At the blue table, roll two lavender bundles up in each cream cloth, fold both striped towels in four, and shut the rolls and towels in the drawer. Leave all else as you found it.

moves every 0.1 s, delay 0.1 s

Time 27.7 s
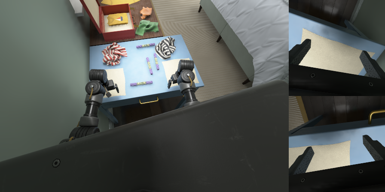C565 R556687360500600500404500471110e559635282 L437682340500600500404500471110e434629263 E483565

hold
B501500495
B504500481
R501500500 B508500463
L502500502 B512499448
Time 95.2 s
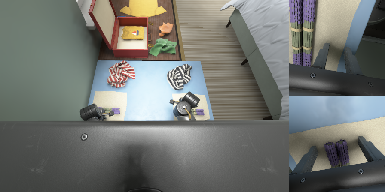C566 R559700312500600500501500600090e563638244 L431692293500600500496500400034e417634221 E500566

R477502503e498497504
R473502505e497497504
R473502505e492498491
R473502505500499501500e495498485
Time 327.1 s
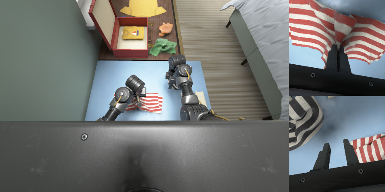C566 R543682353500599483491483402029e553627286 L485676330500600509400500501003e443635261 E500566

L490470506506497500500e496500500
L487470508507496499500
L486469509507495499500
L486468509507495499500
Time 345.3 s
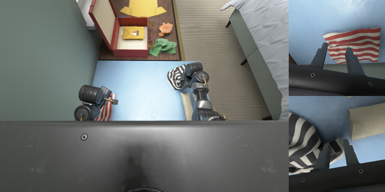C566 R568693357500600500500500400028e566630280 L442661319501596528449524417040e420637235 E500566

R500509499
R500509499
R500508500
R500507500
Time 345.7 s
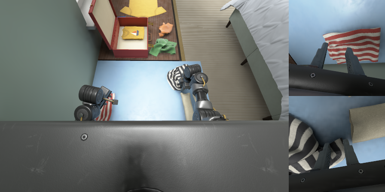C566 R568697357500600500500500400028e567630280 L442661319501596528449524417040e420637235 E500566

R500507500
R500507500
R500506500
R500504500
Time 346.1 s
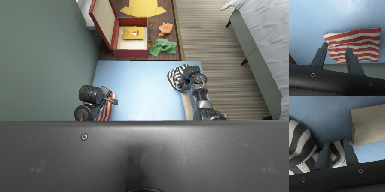C566 R568700357500600500499500400028e568629281 L442661319501596528449524417040e420637235 E500566

R500501500500500500497
R500500500500500500508
R500500499500500500490
hold
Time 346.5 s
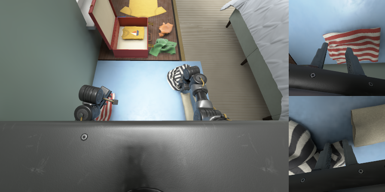C566 R568700357500600500499500400025e568629281 L442661319501596528449524417040e420637235 E500566

hold
hold
R500500500500500500504
hold
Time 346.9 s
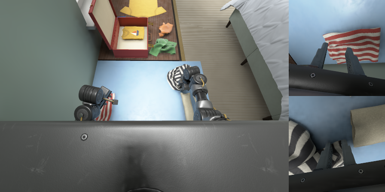C566 R568700356500600500499500400018e568629281 L442661319501596528449524417040e420637235 E500566

R500500500500500500494
hold
hold
hold
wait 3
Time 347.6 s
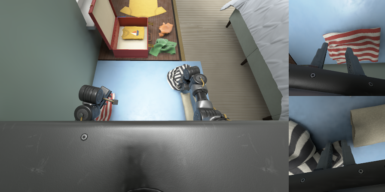C566 R568700356500600500499500400017e568629281 L442661319501596528449524417040e420637235 E500566

hold
R500500500500500500495
hold
R500501500500500500495
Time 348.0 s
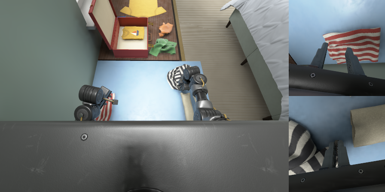C566 R568700357500600500499500400006e568629281 L442661319501596528449524417040e420637235 E500566

hold
hold
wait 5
R498488502501500500500
R497476503502500500500
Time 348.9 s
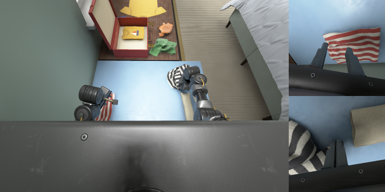C566 R568700357500600501499501400001e568629281 L442661319501596528449524417040e420637235 E500566

R497468504503500499500
R497468504503500499500
R495467504503500500500
R494467505504500501500
